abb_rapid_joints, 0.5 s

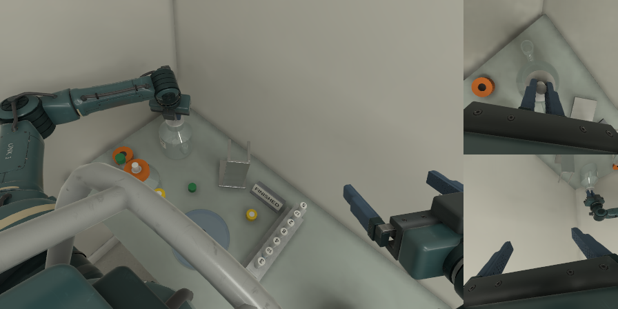R joints 89 51 -32 123 -93 89 21, 414 -152 549, 68 52 -52, -68 70 -20, 110. L joints 69 61 -70 95 62 -84 -114, 535 385 184, 29 18 -94, 55 -84 0, 16. Torso joints 448. Base. Camera 134 -33 846, 50 24 -83, 58 -81 12
T_ROB_R: MoveAbsJ [89.1,51.1,-32.5,123.5,-92.6,89.5,20.8], vmax, fine, tool0;
T_ROB_R: g_MoveTo 110.0;
T_ROB_L: MoveAbsJ [69.4,60.5,-70.2,94.6,61.9,-83.8,-114.1], vmax, fine, tool0;
T_ROB_L: g_MoveTo 16.4;
Set_torso [448.5];
Set_base [0.0,0.0,0.0];

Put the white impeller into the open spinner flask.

T_ROB_L: MoveAbsJ [69.0,60.5,-70.4,94.5,61.6,-83.3,-114.0], vmax, fine, tool0;
T_ROB_L: g_MoveTo 38.4;
